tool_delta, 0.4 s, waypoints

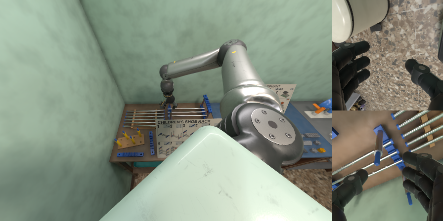R 20 627 537, 6 98 17, -91 -1 41, 48, tips 0 -38 145, 23 29 147, 0 29 147, -23 30 147. L -76 1092 -469, 2 91 -41, 25 39 89, 50, tips 0 34 145, 23 -33 147, 0 -33 147, -23 -33 147. Base. Head -41 52. Camera 1616, 0 78 62, 100 0 0

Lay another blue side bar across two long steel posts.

R588555481490507438492t500507500i500499500m500499500r500498500 L500500500499499500501t500500500i500500500m500500500r500500500 B500500500 E500500
